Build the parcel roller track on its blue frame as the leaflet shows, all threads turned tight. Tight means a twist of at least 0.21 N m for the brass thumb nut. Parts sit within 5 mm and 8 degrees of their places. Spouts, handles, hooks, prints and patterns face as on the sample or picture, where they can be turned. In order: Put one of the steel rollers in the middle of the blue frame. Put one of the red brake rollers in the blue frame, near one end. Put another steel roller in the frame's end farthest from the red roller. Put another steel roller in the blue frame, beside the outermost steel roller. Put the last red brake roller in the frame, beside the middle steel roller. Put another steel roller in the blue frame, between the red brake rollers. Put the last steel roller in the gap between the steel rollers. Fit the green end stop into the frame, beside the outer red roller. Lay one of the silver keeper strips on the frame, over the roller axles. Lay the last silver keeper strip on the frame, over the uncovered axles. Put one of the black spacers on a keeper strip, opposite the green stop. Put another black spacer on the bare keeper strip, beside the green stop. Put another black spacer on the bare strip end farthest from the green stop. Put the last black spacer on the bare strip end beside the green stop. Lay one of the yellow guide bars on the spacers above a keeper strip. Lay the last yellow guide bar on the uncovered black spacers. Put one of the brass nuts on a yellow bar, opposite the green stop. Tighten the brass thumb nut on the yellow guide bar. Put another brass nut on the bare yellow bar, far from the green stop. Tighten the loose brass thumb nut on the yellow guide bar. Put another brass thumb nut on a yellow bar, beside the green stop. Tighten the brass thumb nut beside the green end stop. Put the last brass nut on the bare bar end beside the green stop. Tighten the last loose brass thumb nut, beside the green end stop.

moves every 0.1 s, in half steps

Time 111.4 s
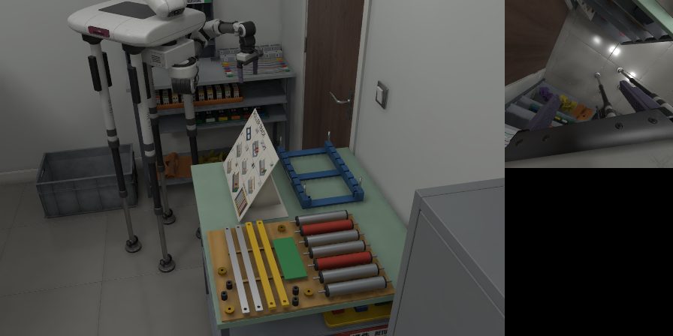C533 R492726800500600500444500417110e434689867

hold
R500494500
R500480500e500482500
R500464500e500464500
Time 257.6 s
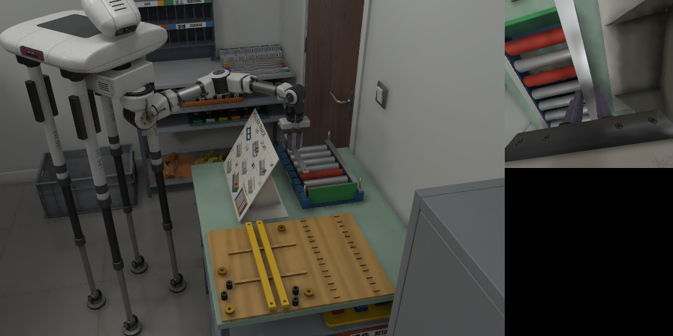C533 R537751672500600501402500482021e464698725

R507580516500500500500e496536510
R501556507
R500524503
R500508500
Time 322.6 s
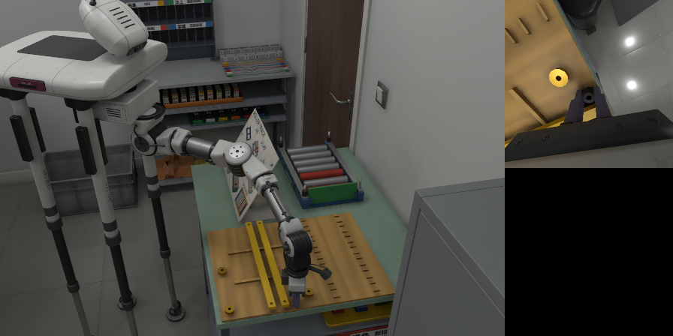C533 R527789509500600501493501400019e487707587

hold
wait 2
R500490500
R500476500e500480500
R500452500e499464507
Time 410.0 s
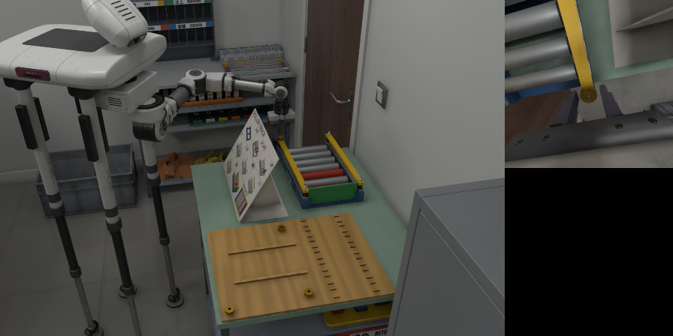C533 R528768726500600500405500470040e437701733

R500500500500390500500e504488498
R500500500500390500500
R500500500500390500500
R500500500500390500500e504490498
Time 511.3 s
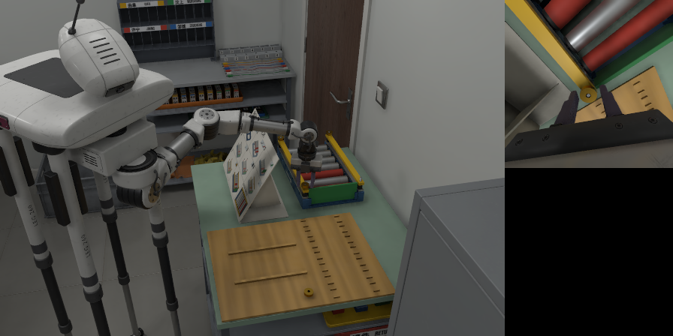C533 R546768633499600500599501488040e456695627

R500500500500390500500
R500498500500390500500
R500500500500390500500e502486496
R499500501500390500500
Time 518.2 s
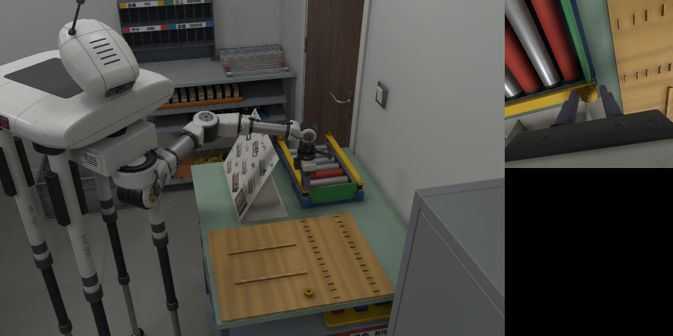C533 R546768633500600501523501403040e456698627

R500500500500390500500
R500500500500390500500e503488497
R500500500500390500500
R500500500500390500500
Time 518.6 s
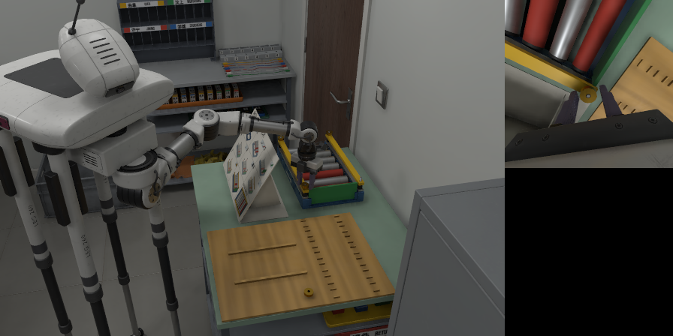C533 R546768633500600501585501448040e456696627

R499502501500390500500e503488497
R499500501500390500500
R500498500500390500500
R500500500500390500500e500490497
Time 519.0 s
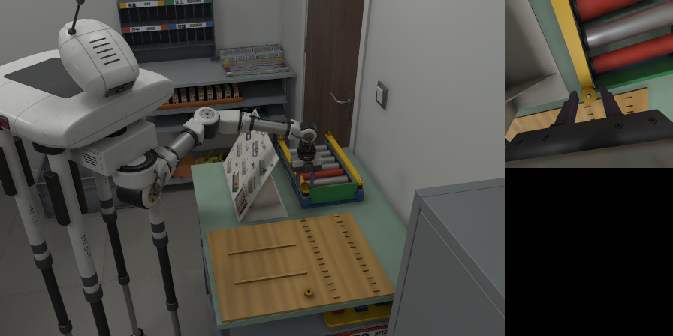C533 R546768634499600501597500523040e456694627

R500500500500390500500
R500500500500390500500e502486496
R499500499500396500500
R500498500500432500500
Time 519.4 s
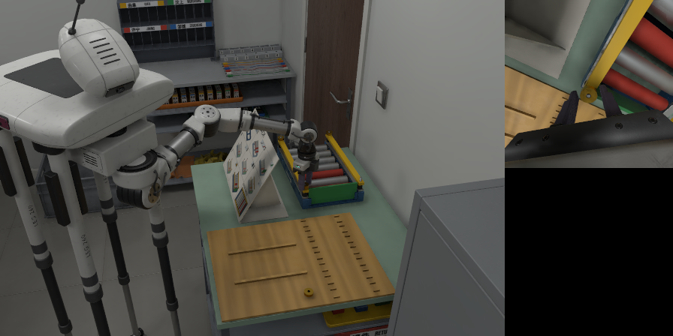C533 R546768634499600501556500583040e457692626

R500500500
hold
R500500500500500500477
R500500500
hold
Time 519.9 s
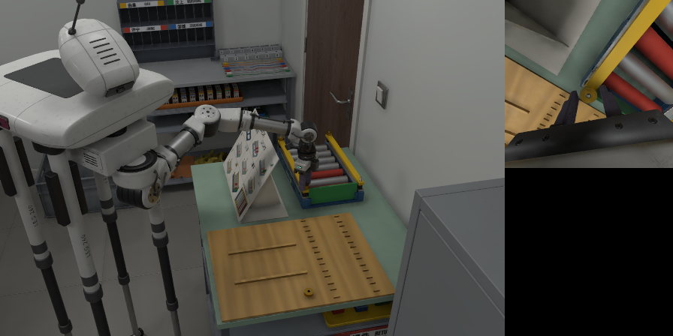C533 R546768634499600501552500586040e457692626

hold
hold
hold
R501500501501508499490
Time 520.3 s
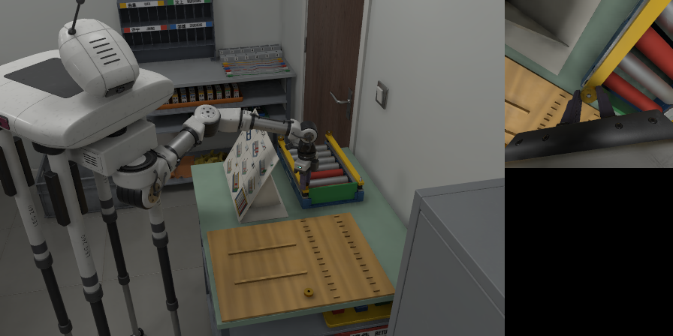C533 R546768634499600500552500586027e457692626

R501500501501544499490e501502501
R501500501500584500500
R501500501500606500500e497510503
R501500501500610500500
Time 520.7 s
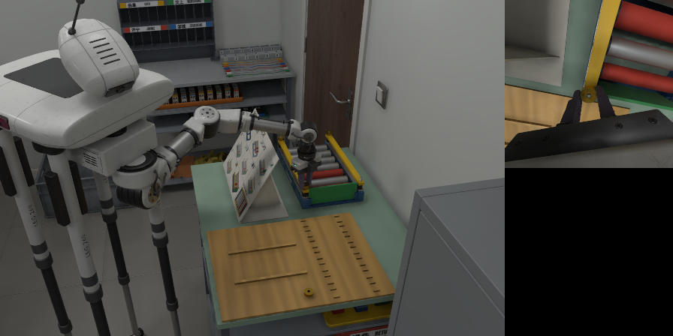C533 R546768634499600501586500551027e457693626

R501500501500610500500e497510503
R501500501500610500500
R501500501500612500500e499508501
R500500500500612500500
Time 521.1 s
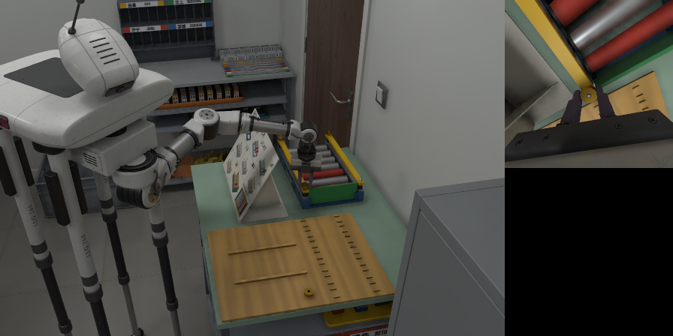C533 R546768634499600501599501486027e456696627

R500500500500610500500e497510503
R501500499500610500500
R500500500500610500500e499506501
R500500500500610500500
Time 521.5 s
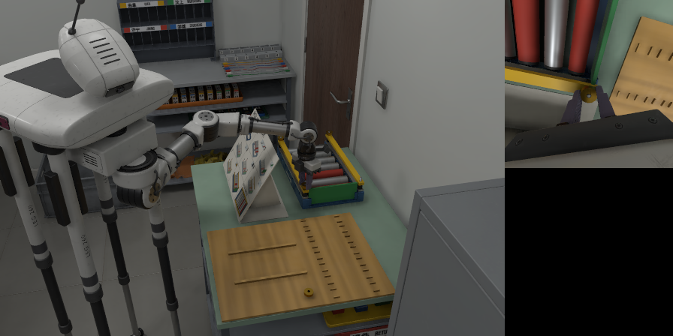C533 R546768634500600501560501420027e456698627

R500500500500610500500e501506501
R500500500499610501500
R500500500500612500500e501508501
R500500500500612500500
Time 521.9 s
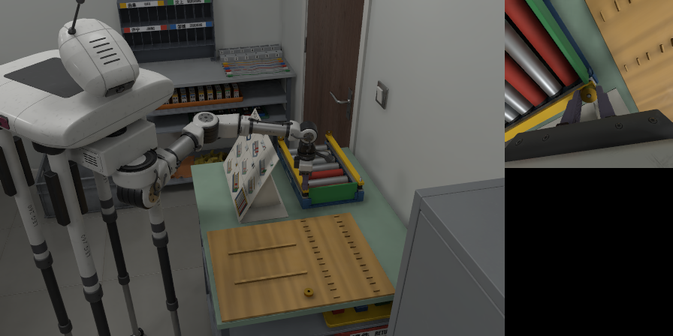C533 R546768633499600501485501401027e456699628

R500500500500610500500e500502500
R500500500500610500500
R500500500500610500500
R500500500500610500500e499506501
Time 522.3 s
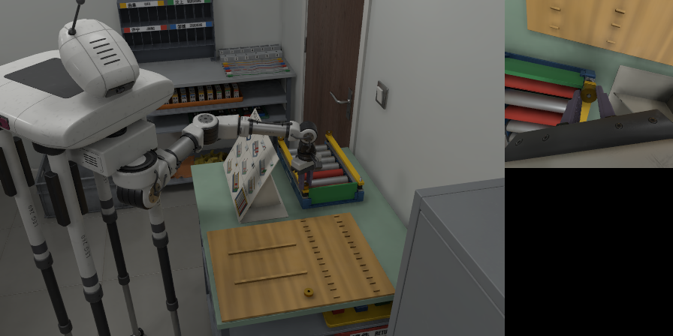C533 R546768633500600501414500449027e455701628

R500500500500610500500
R500500500500610500500e503502500
R500500500500610500500
R500500500500610500500e503502500
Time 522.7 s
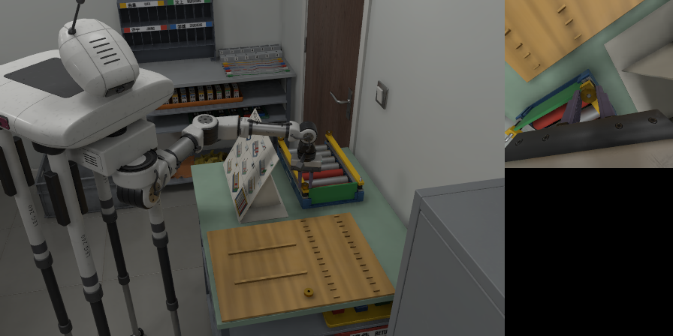C533 R546768633500600501403499524027e455702628

R500500500500610500500
R500500500500610500500e503502500
R501500501500610500500
R501500501500604500500
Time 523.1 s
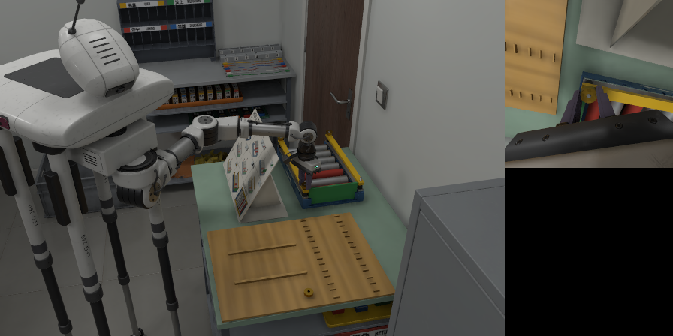C533 R546768633500600501440499580027e455703628

R501500501500568500500e500504500
hold
hold
hold
R500500500500500500513
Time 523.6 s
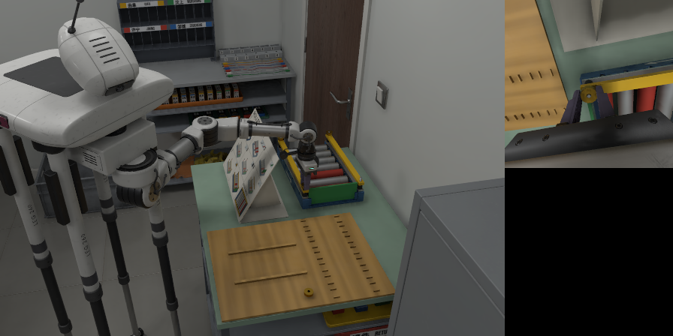C533 R546768633500600501476499597027e455703628

hold
hold
hold
R500500500500492500500
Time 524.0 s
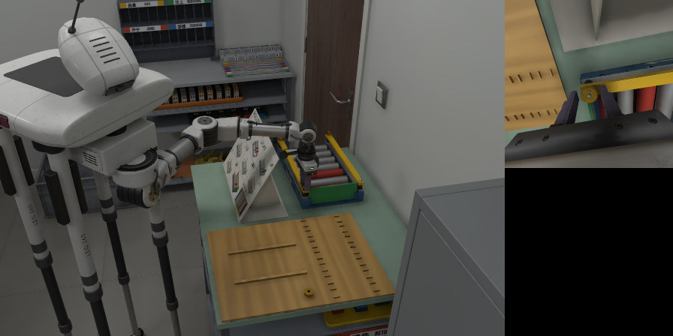C533 R546768633500600501476499597040e455703628

R500500500500456500500
R500500500500416500500e504494499
R500500500500394500500
R500500500500390500500e504492499
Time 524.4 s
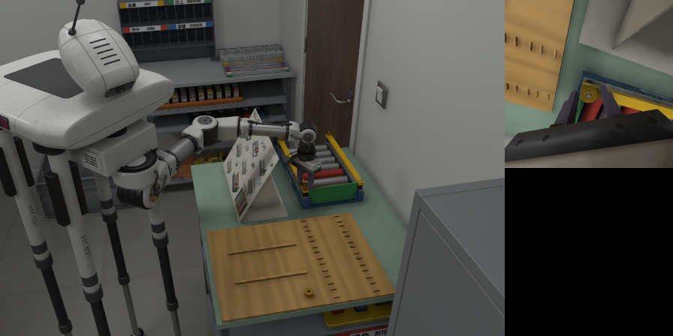C533 R546768633500600501426499568040e455703628

R500500500500390500500
R500500500500390500500e504492499
R501500499500390500500
R501500499500390500500
